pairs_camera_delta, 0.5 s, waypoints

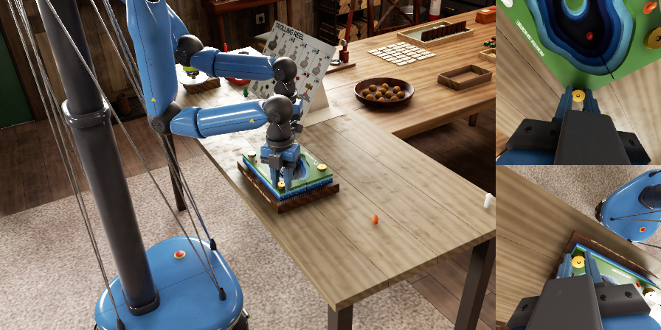R 93 51 1293, 8 83 54, -91 -16 39, 25. L 125 -89 1502, 9 83 54, -95 -9 29, 23. Base. Camera 830, -8 -84 -54

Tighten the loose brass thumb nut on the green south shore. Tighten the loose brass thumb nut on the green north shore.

R: position x=+0 y=-2 z=+0 rotation rx=+2.8 ry=+28.0 rz=+18.3 grip=-24 | L: position x=+1 y=+0 z=+0 rotation rx=+2.8 ry=+27.5 rz=+17.8 grip=-23 | base forward=+0 left=-1 turn_left=+0.0
